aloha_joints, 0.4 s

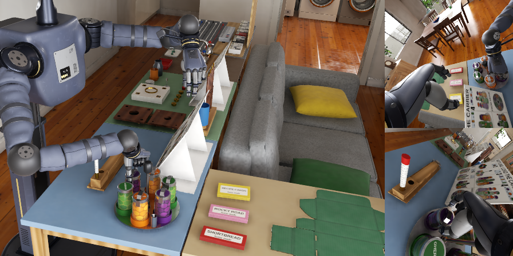R joints 48 41 -66 102 86 -64 -51, 431 -83 114, 0 0 -100, -15 99 0, 37, tips 16 10 124, 16 78 125, 7 45 63, -10 43 56, -22 41 51. L joints 85 35 -61 95 85 -79 4, 560 75 414, 0 0 -100, -58 82 0, 66, tips 15 -6 124, 24 -87 125, 6 -88 125, -10 -40 66, -21 -39 60. Torso joints 769. Base. Camera 1057 -1274 1034, -29 83 -48, 93 36 7
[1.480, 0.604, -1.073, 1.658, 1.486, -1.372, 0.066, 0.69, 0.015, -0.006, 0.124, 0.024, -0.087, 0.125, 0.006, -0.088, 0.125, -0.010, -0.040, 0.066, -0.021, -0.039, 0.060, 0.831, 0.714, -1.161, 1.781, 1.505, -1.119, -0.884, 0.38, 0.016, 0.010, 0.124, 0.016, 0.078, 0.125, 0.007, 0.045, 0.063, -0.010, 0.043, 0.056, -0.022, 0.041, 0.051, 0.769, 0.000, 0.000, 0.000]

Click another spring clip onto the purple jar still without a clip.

[1.482, 0.605, -1.072, 1.660, 1.487, -1.374, 0.068, 0.69, 0.015, -0.006, 0.124, 0.023, -0.087, 0.125, 0.006, -0.088, 0.125, -0.010, -0.040, 0.065, -0.021, -0.039, 0.060, 0.841, 0.722, -1.154, 1.800, 1.514, -1.137, -0.867, 0.22, 0.018, 0.049, 0.115, 0.020, 0.043, 0.114, 0.007, 0.044, 0.063, -0.010, 0.043, 0.056, -0.021, 0.041, 0.051, 0.769, 0.000, 0.000, 0.000]
